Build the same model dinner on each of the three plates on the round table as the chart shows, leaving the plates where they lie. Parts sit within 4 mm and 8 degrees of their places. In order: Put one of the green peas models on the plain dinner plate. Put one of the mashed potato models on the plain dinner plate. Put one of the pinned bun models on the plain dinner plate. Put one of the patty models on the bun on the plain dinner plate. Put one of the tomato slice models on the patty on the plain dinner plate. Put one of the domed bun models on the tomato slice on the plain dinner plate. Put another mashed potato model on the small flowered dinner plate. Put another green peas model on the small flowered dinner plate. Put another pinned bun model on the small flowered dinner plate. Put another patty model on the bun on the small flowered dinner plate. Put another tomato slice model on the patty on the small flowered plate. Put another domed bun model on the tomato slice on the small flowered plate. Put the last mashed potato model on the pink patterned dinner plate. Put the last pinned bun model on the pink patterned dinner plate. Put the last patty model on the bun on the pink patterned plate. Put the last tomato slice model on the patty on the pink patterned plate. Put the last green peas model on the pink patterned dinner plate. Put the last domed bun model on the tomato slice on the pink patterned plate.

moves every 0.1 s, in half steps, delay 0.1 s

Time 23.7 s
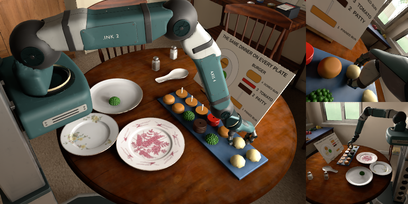C541 R584698418500600500599500516048t515515624i524578625m507578625e515568403

R500500500i500492499
hold
hold
R499486502
R493470503
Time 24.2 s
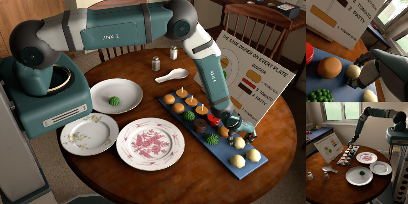C541 R584698418500600500599500516047t515515624i524577625m507578625e515568403

R478460513500498500500
R458460524500494500500
R438460538500490500500
R422464545500488500500
R411470552500486500500
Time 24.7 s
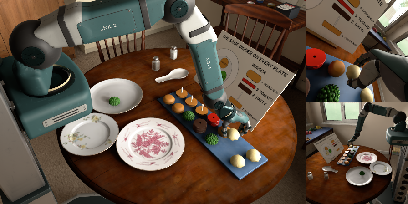C541 R576688422500600500598500520047t515515624i524577625m507578625e512556406

R407478554499484502500
R406486556499484502500
R405492558502484501500
R404496559502482501500
R402498558499480502500
